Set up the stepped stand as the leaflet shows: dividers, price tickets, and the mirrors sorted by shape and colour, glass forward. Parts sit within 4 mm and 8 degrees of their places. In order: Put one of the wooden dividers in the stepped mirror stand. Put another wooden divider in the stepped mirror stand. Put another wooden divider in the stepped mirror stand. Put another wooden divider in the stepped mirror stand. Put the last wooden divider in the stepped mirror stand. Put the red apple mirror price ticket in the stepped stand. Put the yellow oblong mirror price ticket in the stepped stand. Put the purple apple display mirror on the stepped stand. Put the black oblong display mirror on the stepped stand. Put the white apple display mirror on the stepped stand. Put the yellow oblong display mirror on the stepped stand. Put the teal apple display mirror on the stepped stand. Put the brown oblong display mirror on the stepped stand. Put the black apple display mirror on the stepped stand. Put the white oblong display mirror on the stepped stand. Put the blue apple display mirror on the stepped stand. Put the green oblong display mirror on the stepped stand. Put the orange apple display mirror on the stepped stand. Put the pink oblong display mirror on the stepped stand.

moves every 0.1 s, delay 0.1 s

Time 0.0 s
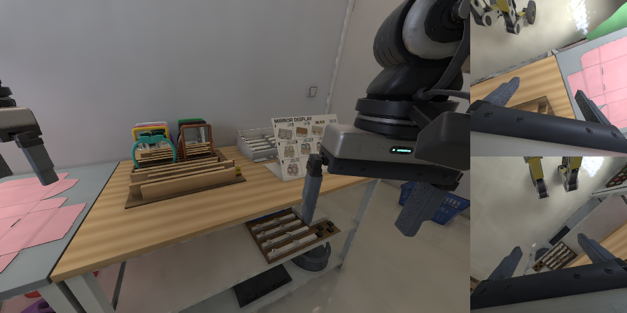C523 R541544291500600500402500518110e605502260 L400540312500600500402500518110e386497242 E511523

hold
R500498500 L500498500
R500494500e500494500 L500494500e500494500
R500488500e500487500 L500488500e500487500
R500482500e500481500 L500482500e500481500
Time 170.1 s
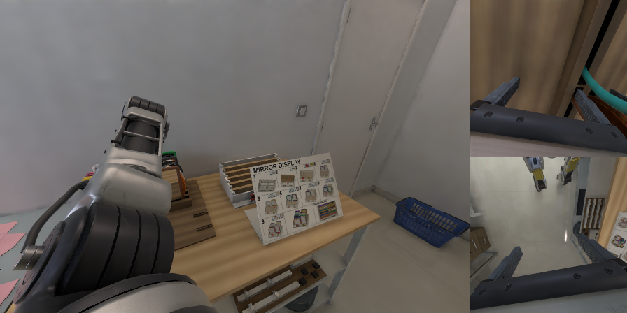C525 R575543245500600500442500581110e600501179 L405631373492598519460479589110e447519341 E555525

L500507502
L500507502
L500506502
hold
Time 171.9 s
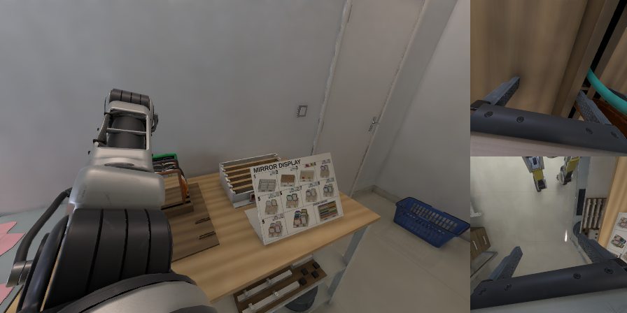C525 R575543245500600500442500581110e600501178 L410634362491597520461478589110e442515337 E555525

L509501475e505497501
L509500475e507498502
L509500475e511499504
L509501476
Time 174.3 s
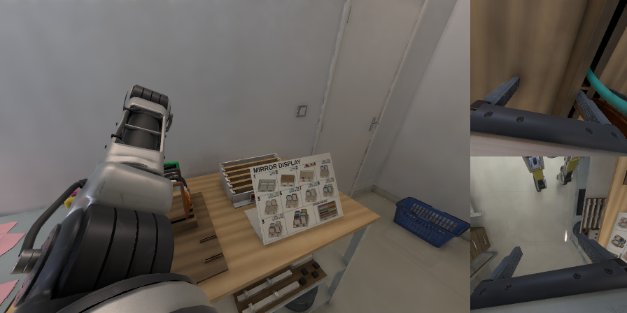C525 R575543245500600500442500581110e600501179 L419634342492598520461478589110e450514340 E555525

L501485498
L502478496e508480494
L502475495500500500460e509478492
L502477495500500500460e509480492
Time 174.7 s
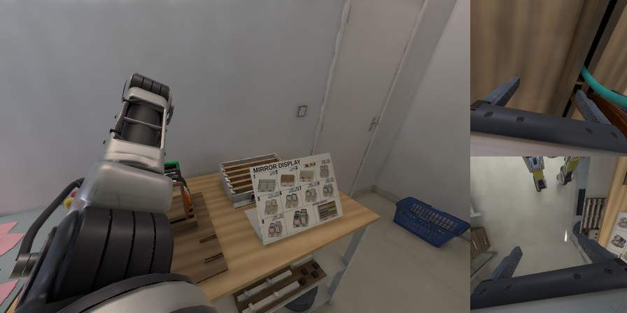C525 R575543245500600500442500581110e600502179 L419627341492598519461479590110e452509338 E555525

L502482496500500500460
L501490498500500500460
L500497500500500500460
L500500500500500500485
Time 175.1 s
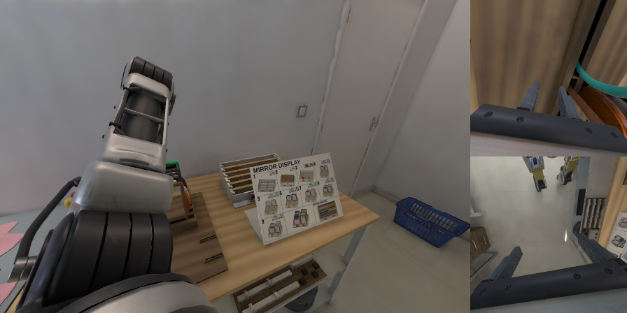C525 R575543245500600500442500581110e600501179 L420620339492598519461479589025e456502336 E555525

hold
hold
hold
hold
L497490501
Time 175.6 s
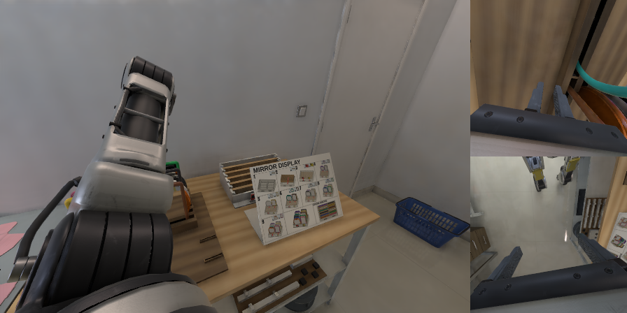C525 R575543245500600500442500581110e600501179 L420620339492598519461479589021e456502336 E555525

L493478501499500500500
L490464503499500499500
L488455504499500499500
L486449504498500499500
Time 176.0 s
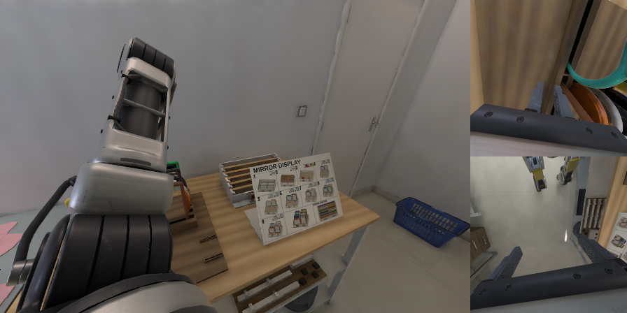C525 R575543245500600500442500581110e600501179 L417609340492598519460480590021e459496332 E555525

L485448504
L483450507498500499500
L480453510497500499500
L474462514497500499500
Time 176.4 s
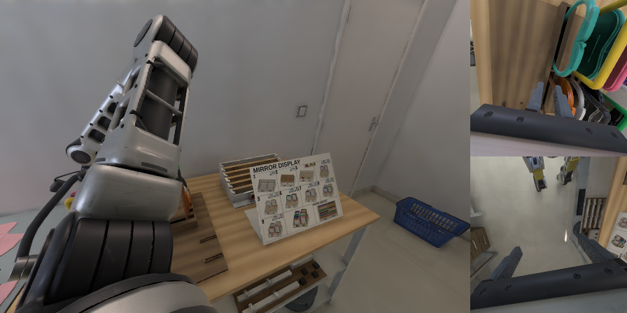C525 R575543245500600500442500581110e600501179 L410587342493599516460483590021e470490329 E555525

L469473519496500498500
L463486526495500498500
L460494532495500498500
L459498534495501498500
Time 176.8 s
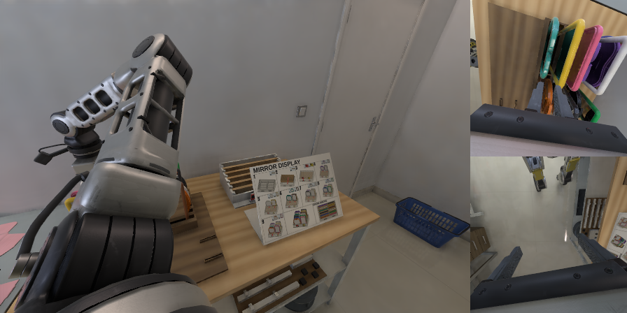C525 R575543245500600500442500581110e600502179 L396577351496600509460490591021e466494332 E555525

L460499534496501498500
L465500530496500498500
L471501525497500498500
L478501518498500499500
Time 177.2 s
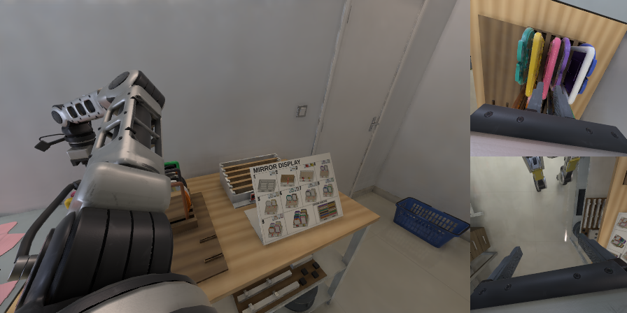C525 R575543245500600500442500581110e600502179 L380576364499600501460499592021e448507336 E555525

L485501512
L493500506
hold
L500500501500500500500
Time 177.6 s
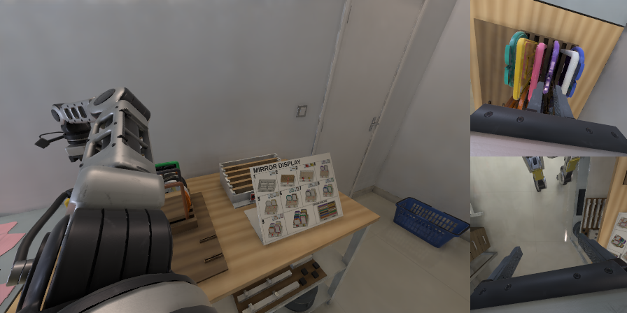C525 R575543245500600500442500581110e600502179 L375576368500600500460500592021e439515336 E555525

hold
hold
hold
hold
L498508502
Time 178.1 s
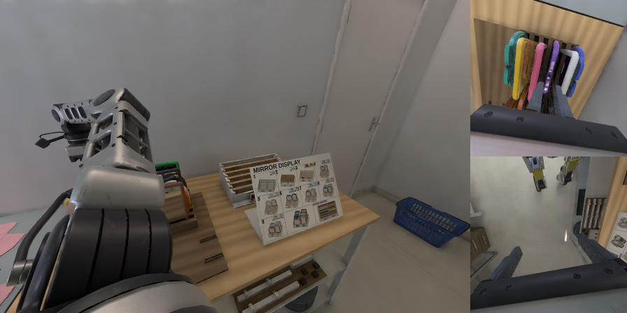C525 R575543245500600500442500581110e600501179 L375576368500600500460500592021e438515336 E555525

L497518503501501500500
L498524503
L499526501500500500500
L500526500
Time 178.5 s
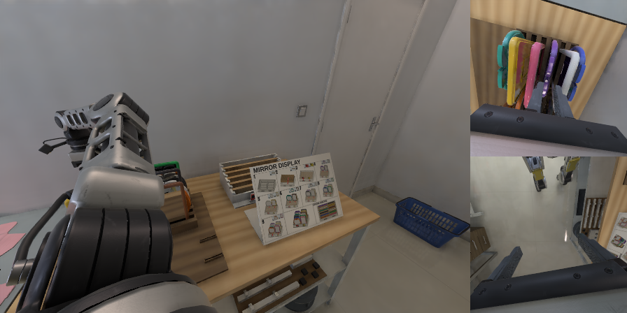C525 R575543245500600500442500581110e600501179 L374583369500600501461500592021e437518336 E555525

L500526500
L500525500
L500525500
L500521500
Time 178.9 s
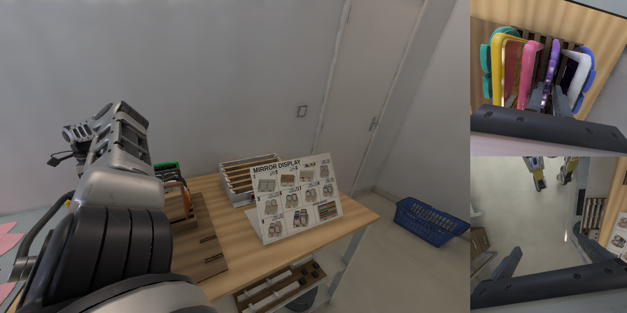C525 R575543245500600500442500581110e600501179 L374594370500600500461500592021e436522336 E555525

L500514500
L500507500
hold
hold
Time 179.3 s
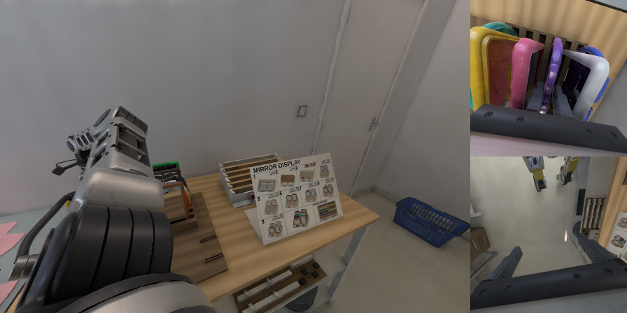C525 R575543245500600500442500581110e600501179 L374600369500600500461500592021e435525336 E555525

L500500500500500500479
hold
hold
hold
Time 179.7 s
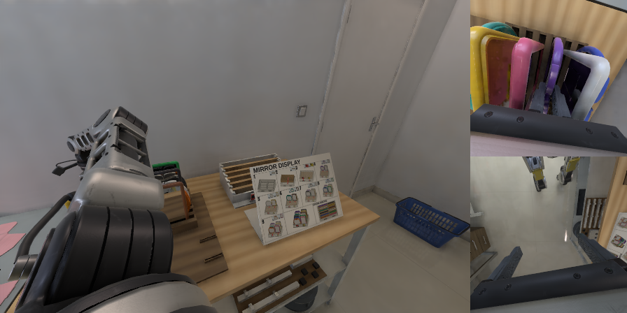C525 R575543245500600500442500581110e600501179 L374600370500600500461500592015e435525336 E555525

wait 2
L500488500
L500475500
L500462500501500501500
L501455497502500501500
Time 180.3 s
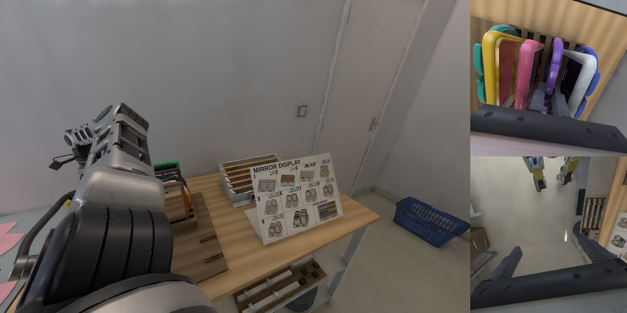C525 R575543245500600500442500581110e600501179 L374594369500600500460500592015e436523336 E555525

L502448495503500501500e513470495
L503445493505500502500
L503444492506500503500
L504444491506500503500
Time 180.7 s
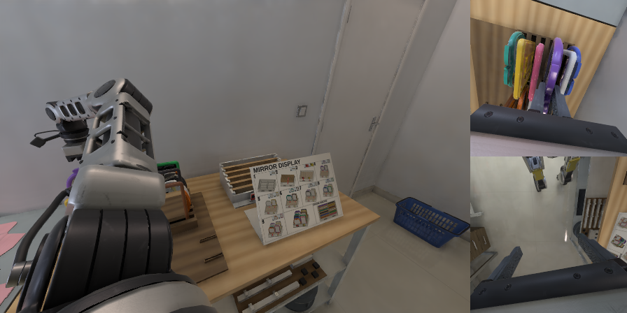C525 R575543245500600500442500581110e600501179 L375571367497600507461493592015e441511335 E555525

L504444491506500502500
L503445491506500502500e511478491
L503452492e507487494
L503462494500500500500e501493495
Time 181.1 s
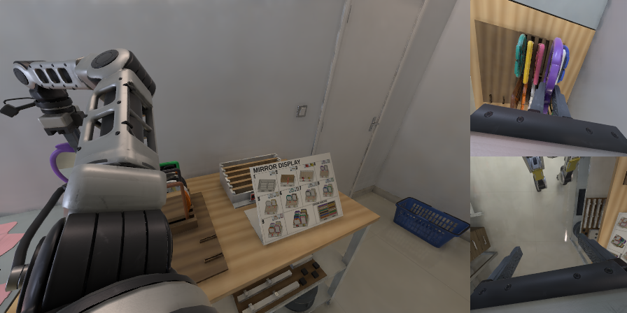C525 R575543245500600500442500581110e600501179 L376548363494599516461483591015e447499331 E555525

L502475496495500498500
L501485496490500496500
L501492497490500496500
L501495498492500497500
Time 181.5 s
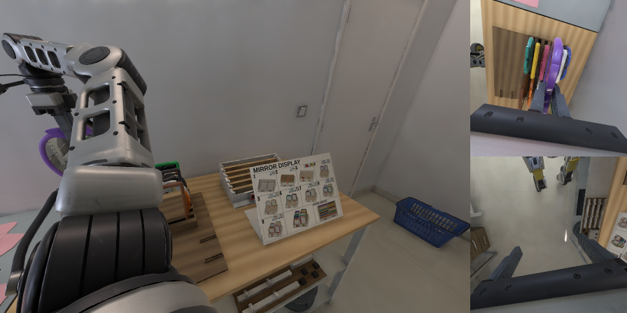C525 R575543245500600500442500581110e600501179 L377538361498600506461494592015e444499329 E555525

L501497498495500498500
hold
L500500500
hold
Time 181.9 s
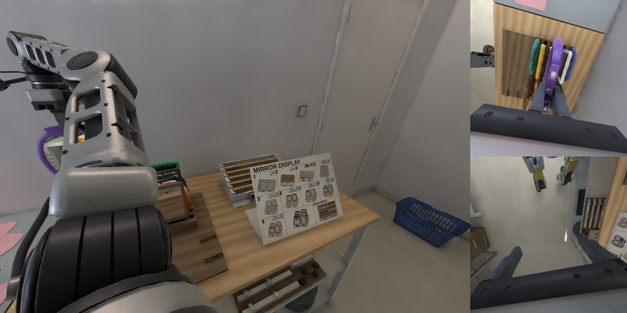C525 R575543245500600500442500581110e600501179 L378537361500600500460500592015e439500328 E555525

B501500500
B508500496
B520500490
B533500484
B545499479
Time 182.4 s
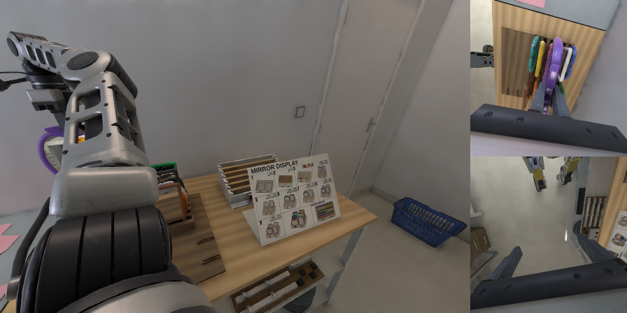C525 R575543245500600500442500581110e601502179 L378537361501600501460500592015e440501329 E555525

B555498474
L502499501 B561498471
B562499470
B560499471
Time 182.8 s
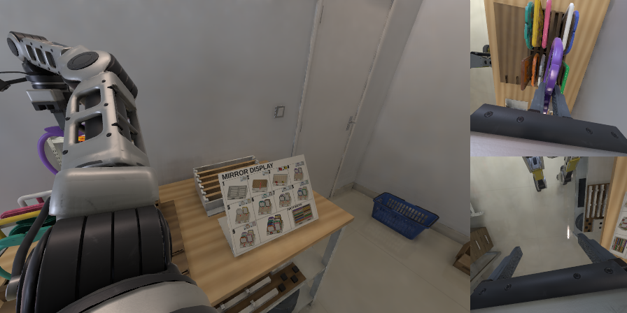C525 R575543245500600500442500581110e600501179 L378537361500600500460500592015e439501328 E555525

B555498473
B547498477
B536499482
L498500498 B523500488
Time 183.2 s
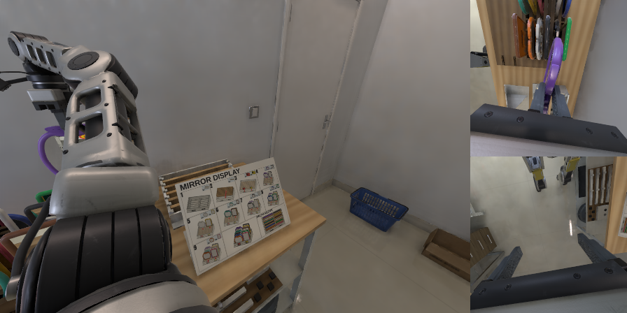C525 R575543245500600500442500581110e600501179 L378537361500600500460500592015e439501328 E555525

B511500496
B511500509
B523501523
L501500500 B537501534
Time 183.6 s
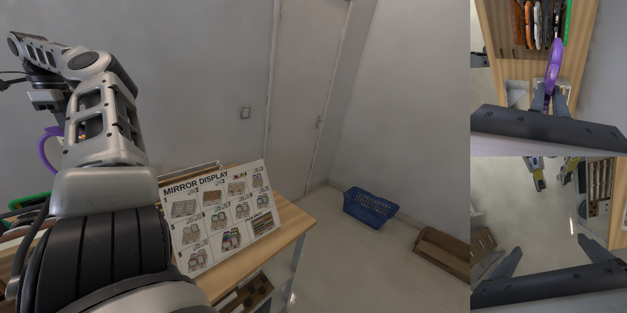C525 R575543245500600500442500581110e601502179 L378537361500600500460500592015e440501329 E555525

B543501537
R502501502 L501499501 B536501531
B520501517
L498500499
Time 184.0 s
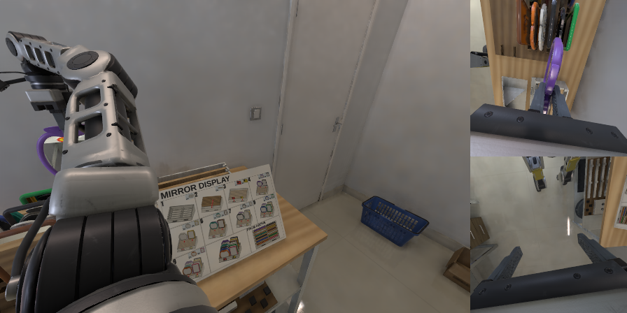C525 R575543245500600500442500581110e599501178 L377537361500600500460500592015e438500327 E555525

R497499497 B500500500
L500499499 B500500501
B502500502
B504500503
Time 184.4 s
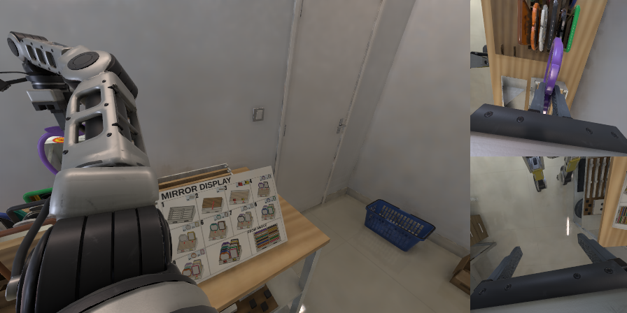C525 R575543245500600500442500581110e600502179 L378537361500600500460500592015e439501328 E555525

B506500504
B506500506
B507500506
B507500506
